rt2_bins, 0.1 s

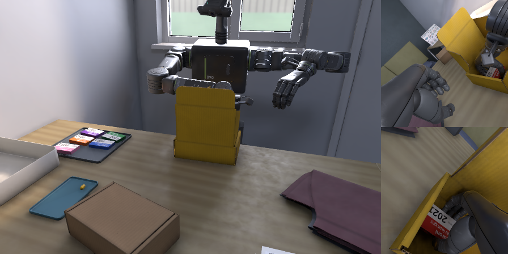R 540 87 825, 0 0 -100, 100 1 0, 51, tips 15 14 124, 21 80 126, 4 79 125, -13 78 122, -27 76 109. L 494 283 1002, 27 -20 -94, -75 57 -34, 26, tips 15 -27 124, 21 -67 125, 4 -68 125, -12 -68 122, -28 -70 109. Base. Camera 1480 177 1321, -89 -21 -40, -23 97 0

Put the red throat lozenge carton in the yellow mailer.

0 128 128 128 128 128 128 160 128 128 128 128 128 128 128 128 128 128 128 128 128 128 128 128 128 128 128 128 128 185 128 128 128 128 128 128 128 128 128 128 128 128 128 128 128 128 128 128
